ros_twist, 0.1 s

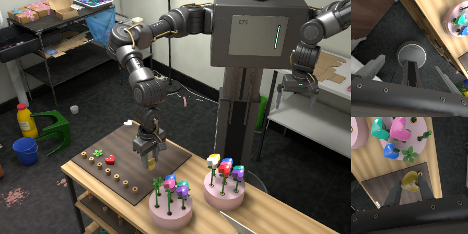R 570 -382 194, -1 0 -100, 77 -64 -1, 37. L 365 131 321, 0 0 -100, 0 -100 0, 110. Camera 1430 -232 1043, -80 -6 -60, -7 100 0

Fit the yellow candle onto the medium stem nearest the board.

right_twist: {linear: {x: 0.093, y: 0.078, z: -0.023}, angular: {x: -0.03, y: -0.03, z: 0.38}}
right_gripper: {position: 0.031}
left_twist: {linear: {x: 0.000, y: 0.000, z: 0.000}, angular: {x: 0.00, y: 0.00, z: 0.00}}
left_gripper: {position: 0.110}
